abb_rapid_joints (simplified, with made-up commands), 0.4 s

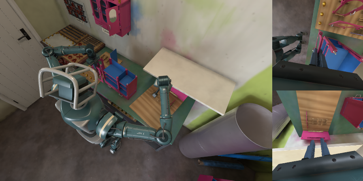R joints 118 67 -86 103 95 -96 27, 471 -338 459, 40 3 -92, -17 99 -4, 20. L joints 125 66 -114 116 107 -92 -42, 384 294 325, -3 0 -100, 100 0 -3, 4. Torso joints 491. Base. Camera -45 -447 1234, 43 28 -86, 59 -81 3
T_ROB_R: MoveAbsJ [118.0,66.6,-86.2,103.0,94.9,-96.2,27.2], v10, fine, tool0;
T_ROB_R: g_MoveTo 19.7;
T_ROB_L: MoveAbsJ [124.7,65.6,-114.1,116.3,107.0,-92.1,-42.3], v10, fine, tool0;
T_ROB_L: g_MoveTo 3.8;
Set_torso [491.2];
Set_base [0.0,0.0,0.0];

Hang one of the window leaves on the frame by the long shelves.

T_ROB_R: MoveAbsJ [117.9,66.7,-86.2,103.1,94.9,-96.1,27.2], v10, fine, tool0;
T_ROB_L: MoveAbsJ [121.3,58.0,-114.2,116.9,105.7,-85.4,-50.4], v150, fine, tool0;
T_ROB_L: g_MoveTo 0.0;
